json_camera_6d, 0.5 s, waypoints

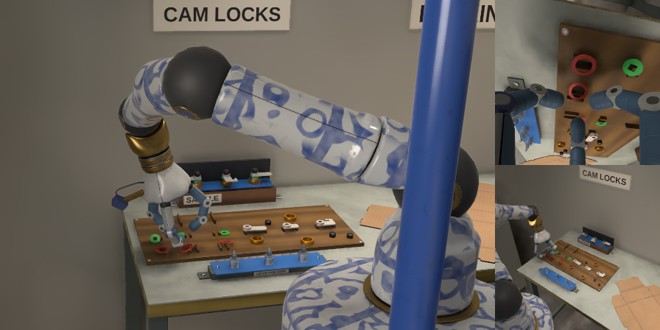R -119 132 1384, 27 88 40, 8 -44 90, 31, tips 0 -25 132, 20 12 132, -19 11 132. Base. Camera 621, 3 -94 -33
{"arm": {"position": [-0.119, 0.132, 1.384], "rotation": [-0.961, 0.206, 0.184, 0.078, -0.436, 0.897], "gripper": 0.031, "thumb": [0.000, -0.025, 0.132], "index": [0.020, 0.012, 0.132], "middle": [-0.019, 0.011, 0.132]}, "base": [0.000, 0.000, 0.000]}

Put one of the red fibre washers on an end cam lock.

{"arm": {"position": [-0.122, 0.137, 1.386], "rotation": [-0.961, 0.205, 0.187, 0.082, -0.434, 0.897], "gripper": 0.032, "thumb": [0.000, -0.024, 0.132], "index": [0.021, 0.012, 0.132], "middle": [-0.021, 0.012, 0.133]}, "base": [0.000, 0.000, 0.000]}
